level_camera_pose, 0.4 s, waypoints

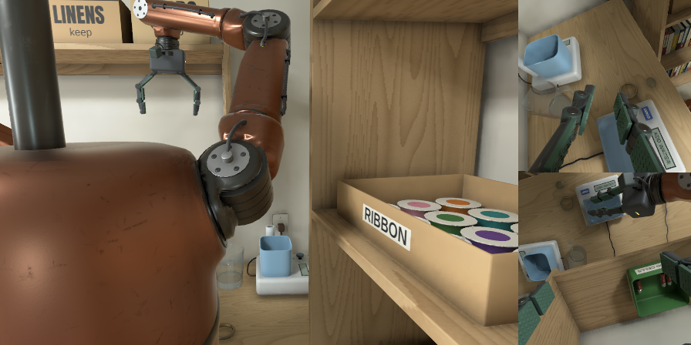R -266 -17 962, -6 99 8, -99 -5 -14, 138. L -271 293 888, 70 71 10, -32 43 -84, 31. Camera 634, 0 17 99, 100 2 0
R434496490494599508401495486138 L432573472570571510468543416031

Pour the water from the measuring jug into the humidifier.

R425478488487598515402490485138 L442595486577561517495532405031
